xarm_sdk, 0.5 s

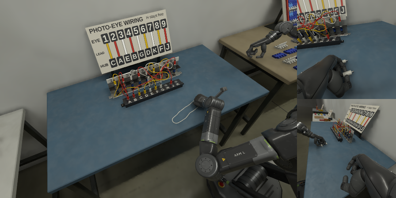R 434 -269 163, -27 38 -88, 82 58 0, 9, tips 17 30 106, 18 64 107, 6 44 74, -10 40 66, -21 39 60. L 453 138 -4, 4 -47 -88, -100 -8 0, 1, tips 18 -34 106, 19 -57 108, 7 -43 66, -10 -40 59, -21 -40 53. Base. Camera 100 777 785, 57 -36 -74, -59 -81 -6
right.set_servo_cartesian([433.6, -269.2, 163.5, -179.9, -27.9, 125.1])
right.set_gripper_position(82)
right.move_thumb(17.3, 29.5, 106.0)
right.move_index(17.6, 64.0, 107.5)
right.move_middle(6.3, 43.7, 73.9)
right.move_ring(-9.7, 40.3, 66.0)
right.move_little(-21.4, 38.9, 59.7)
left.set_servo_cartesian([453.1, 137.6, -3.9, 180.0, -28.1, -85.4])
left.set_gripper_position(9)
left.move_thumb(17.9, -34.3, 105.6)
left.move_index(18.8, -57.5, 107.5)
left.move_middle(6.6, -43.3, 65.8)
left.move_ring(-9.6, -40.5, 58.7)
left.move_little(-21.2, -40.0, 53.1)
base.move(0.0, 0.0, 0.0)

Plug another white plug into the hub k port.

right.set_servo_cartesian([433.7, -269.1, 163.4, -179.9, -27.9, 125.0])
right.move_thumb(16.9, 29.7, 105.8)
right.move_index(17.3, 63.0, 107.3)
right.move_middle(6.2, 44.0, 73.6)
right.move_ring(-9.8, 40.5, 66.0)
right.move_little(-21.2, 38.8, 59.7)
left.set_servo_cartesian([453.6, 137.8, 29.8, 179.9, -28.1, -85.4])
left.set_gripper_position(0)
left.move_thumb(18.7, -41.5, 101.9)
left.move_index(20.2, -49.1, 103.5)
left.move_middle(6.6, -44.3, 63.3)
left.move_ring(-10.1, -41.9, 56.6)
left.move_little(-21.2, -41.0, 51.4)
